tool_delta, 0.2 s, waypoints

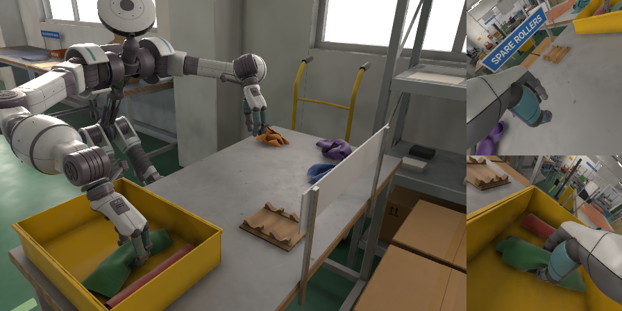R -248 589 671, 0 100 0, 78 0 -62, 34, tips 21 26 154, 31 79 155, 6 82 155. L 82 462 1239, 0 100 0, -44 0 90, 30, tips 21 -33 153, 29 -83 155, 6 -83 155. Base. Camera 1465, 0 42 91, 100 -1 0

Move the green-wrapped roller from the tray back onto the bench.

R499498483499501500484t503535491i499478492m500489496 L500499500500500500501t500500500i500500500m500500500 B500500500
